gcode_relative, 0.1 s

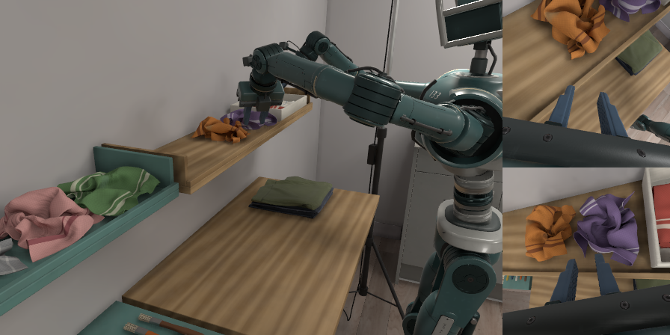R 606 -45 1279, 58 28 -77, 22 -96 -19, 26. L 560 228 1254, 36 -46 -81, -78 -62 0, 34. Base. Camera 121 1249 1509, 38 -86 -33, -91 -40 1

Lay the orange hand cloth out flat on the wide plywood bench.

T1 G91 G1 X5.2 Y15.0 Z-5.5 A-1.6 B-1.1 C3.0 S26.2
T2 G91 G1 X12.9 Y-7.0 Z-1.1 A-0.4 B-0.3 C-3.3 S34.0
